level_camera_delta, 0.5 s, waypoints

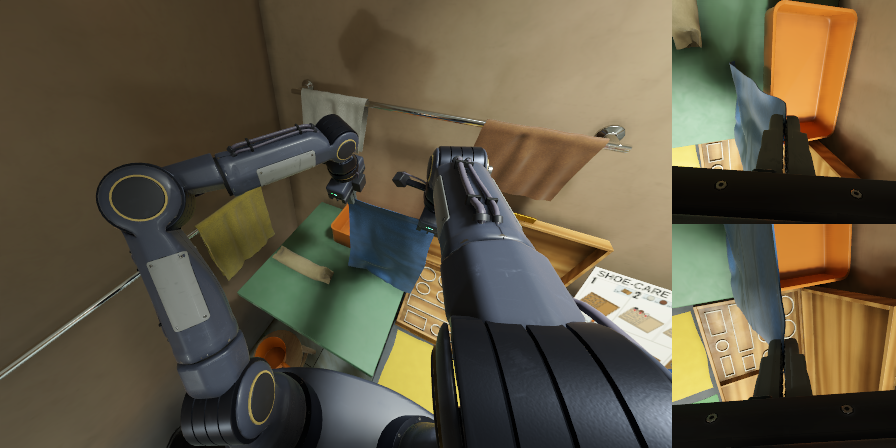R 230 394 386, 19 92 35, 46 -40 80, 2. L 44 394 493, 20 92 34, 46 -39 79, 2. Base. Head 15 45. Camera 736, 0 71 71, 100 0 0

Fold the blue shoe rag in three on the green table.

R472557452485500509501 L471555452485500509501 B500500500 E501500
